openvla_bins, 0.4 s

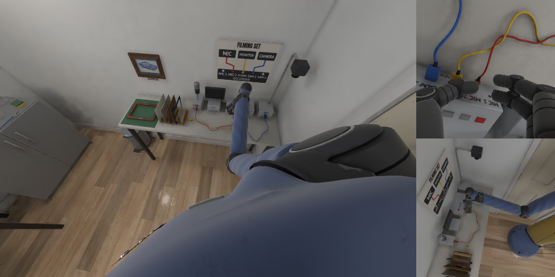R 216 -220 1169, -15 45 88, -97 13 -23, 22, tips 0 -23 159, 15 22 160, -15 21 160. Base. Camera 931, 0 -55 -84

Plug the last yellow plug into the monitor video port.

68 132 126 124 103 74 38 128 128 128 128 128 128 128 128 128 128 128 128
